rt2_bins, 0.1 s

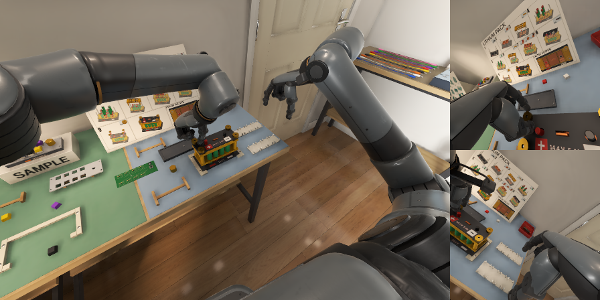R 515 -386 176, 1 1 -100, 99 16 1, 53, tips 17 -1 124, 28 93 126, 6 44 75, -13 40 67. L 558 -114 100, 1 1 -100, -77 -64 -1, 8, tips 18 -30 124, 25 -65 125, 6 -44 74, -13 -40 67. Base. Camera 125 -35 504, 63 -27 -73, -40 -92 0

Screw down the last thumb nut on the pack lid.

0 128 129 128 128 128 128 115 128 128 128 128 128 128 128 128 128 128 128 128 128 129 128 129 128 128 255 128 128 128 128 129 128 128 128 128 128 128 128 128 128 128
